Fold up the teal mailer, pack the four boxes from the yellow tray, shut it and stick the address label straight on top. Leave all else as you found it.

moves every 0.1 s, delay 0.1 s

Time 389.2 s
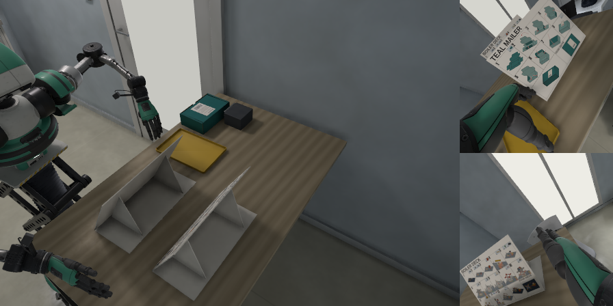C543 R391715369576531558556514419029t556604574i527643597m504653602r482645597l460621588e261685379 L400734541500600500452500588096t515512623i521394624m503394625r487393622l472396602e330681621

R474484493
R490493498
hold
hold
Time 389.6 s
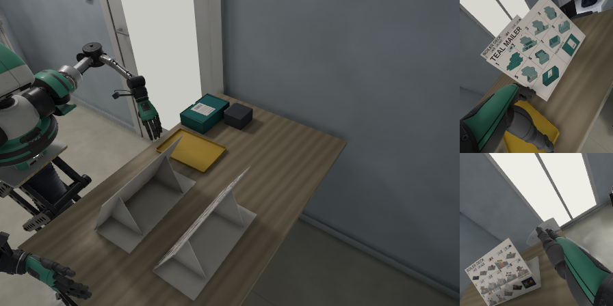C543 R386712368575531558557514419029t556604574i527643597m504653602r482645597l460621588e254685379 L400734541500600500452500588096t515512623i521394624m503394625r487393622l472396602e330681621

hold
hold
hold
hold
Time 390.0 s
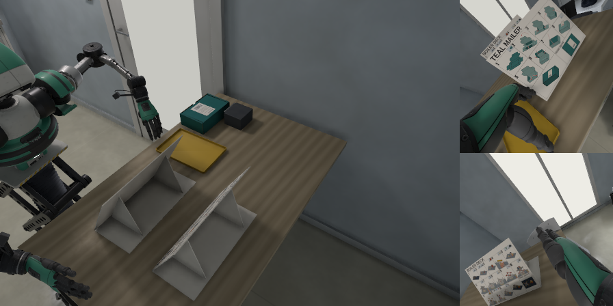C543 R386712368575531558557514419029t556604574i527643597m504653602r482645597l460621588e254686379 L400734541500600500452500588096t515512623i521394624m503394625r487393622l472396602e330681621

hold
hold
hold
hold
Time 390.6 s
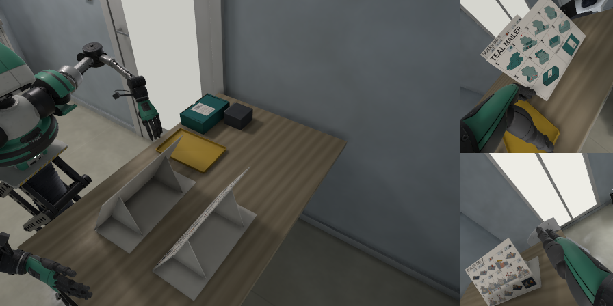C543 R386712368575531558557514419029t556604574i527643597m504653602r482645597l460621588e254686379 L400734541500600500452500588096t515512623i521394624m503394625r487393622l472396602e330681621

done
